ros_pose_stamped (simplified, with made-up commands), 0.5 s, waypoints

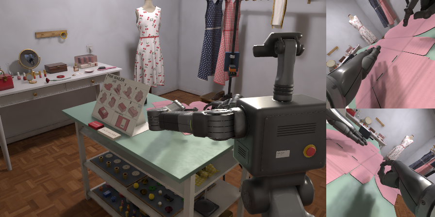R 702 -16 839, 36 15 -92, 85 34 40, 0, tips 33 78 94, 28 110 121, 5 40 64, -10 38 59, -22 37 54. L 720 188 810, 31 -8 -95, -91 25 -32, 30, tips 55 -104 75, 27 -144 97, 4 -153 102, -18 -145 98, -40 -120 89. Base. Camera -777 591 1516, 91 -18 -37, -20 -98 0
right_pose: {position: {x: 0.7017, y: -0.0157, z: 0.8389}, orientation: {x: 0.547, y: 0.812, z: 0.169, w: 0.111}}
right_gripper: {position: 0.0000}
right_thumb: {thumb_x: 0.0326, thumb_y: 0.0783, thumb_z: 0.0940}
right_index: {index_x: 0.0284, index_y: 0.1101, index_z: 0.1212}
right_middle: {middle_x: 0.0053, middle_y: 0.0400, middle_z: 0.0638}
right_ring: {ring_x: -0.0098, ring_y: 0.0381, ring_z: 0.0588}
right_little: {little_x: -0.0220, little_y: 0.0371, little_z: 0.0543}
left_pose: {position: {x: 0.7197, y: 0.1877, z: 0.8101}, orientation: {x: -0.600, y: 0.783, z: -0.128, w: 0.099}}
left_gripper: {position: 0.0298}
left_thumb: {thumb_x: 0.0551, thumb_y: -0.1037, thumb_z: 0.0747}
left_index: {index_x: 0.0268, index_y: -0.1437, index_z: 0.0970}
left_middle: {middle_x: 0.0044, middle_y: -0.1532, middle_z: 0.1019}
left_ring: {ring_x: -0.0176, ring_y: -0.1451, ring_z: 0.0976}
left_little: {little_x: -0.0396, little_y: -0.1202, little_z: 0.0886}
base: {forward: 0.0000, left: 0.0000, turn_left: 0.000}

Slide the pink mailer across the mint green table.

right_pose: {position: {x: 0.7295, y: 0.0034, z: 0.7815}, orientation: {x: 0.535, y: 0.817, z: 0.181, w: 0.120}}
right_thumb: {thumb_x: 0.0330, thumb_y: 0.0780, thumb_z: 0.0943}
right_index: {index_x: 0.0289, index_y: 0.1108, index_z: 0.1208}
right_middle: {middle_x: 0.0052, middle_y: 0.0399, middle_z: 0.0643}
right_ring: {ring_x: -0.0099, ring_y: 0.0376, ring_z: 0.0588}
right_little: {little_x: -0.0218, little_y: 0.0371, little_z: 0.0542}
left_pose: {position: {x: 0.7404, y: 0.1943, z: 0.7541}, orientation: {x: -0.600, y: 0.783, z: -0.130, w: 0.101}}
left_gripper: {position: 0.0296}
left_thumb: {thumb_x: 0.0555, thumb_y: -0.1037, thumb_z: 0.0750}
left_index: {index_x: 0.0269, index_y: -0.1437, index_z: 0.0971}
left_middle: {middle_x: 0.0045, middle_y: -0.1533, middle_z: 0.1018}
left_ring: {ring_x: -0.0176, ring_y: -0.1452, ring_z: 0.0975}
left_little: {little_x: -0.0396, little_y: -0.1226, little_z: 0.0858}
base: {forward: -0.0002, left: 0.0002, turn_left: 0.000}
